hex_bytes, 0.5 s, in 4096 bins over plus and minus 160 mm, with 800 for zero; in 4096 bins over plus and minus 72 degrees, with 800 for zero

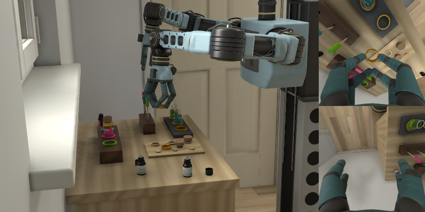R -59 320 1817, -17 99 -1, 7 0 -100, 112, tips 19 -66 131, 19 66 131, -19 66 131, -19 -66 131. L -15 395 1469, -8 99 -11, 82 0 -58, 24, tips 18 20 130, 19 -21 131, -19 -6 127, -19 5 127. Base. Camera 522, -1 26 96, 100 3 0

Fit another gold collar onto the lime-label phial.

8007F5802800800800000800800800800800800800800800800800800E055B175E80378A810E9480080880E8008147F9800800800800800800800800800
